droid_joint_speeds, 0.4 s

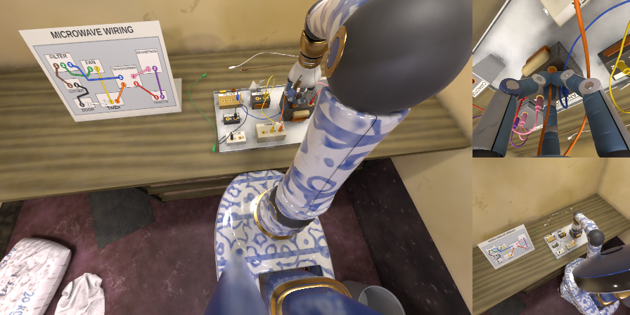R joints -10 6 -27 115 -2 58 -36, 409 -116 966, 0 -8 -100, 94 34 -3, 0, tips 0 -8 147, 7 3 145, -9 3 146. Torso joints 455. Base. Head -7 66. Camera -3 145 1456, 41 -5 -91, -12 -99 0

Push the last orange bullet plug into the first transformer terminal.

[-0.01, -0.06, 0.00, -0.04, -0.03, 0.09, 0.02, 1.00, 0.000, 0.002, -0.003, 0.000, 0.000, 0.000, 0.000, 0.000, 0.000, 0.000, 0.000, 0.000, 0.000, 0.00, 0.00]
